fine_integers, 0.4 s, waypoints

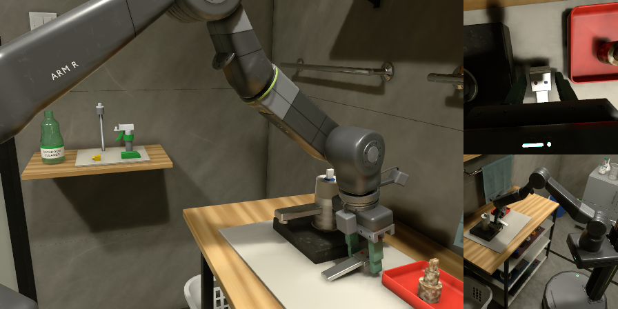R 630 -421 32, 18 -13 -98, -61 -79 0, 49. Camera -60 -506 410, 85 46 -26, 48 -88 1
62989,-42142,3154,28946,-9804,3246,4911

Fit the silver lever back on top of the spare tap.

63104,-42273,2456,28940,-9799,3275,4911
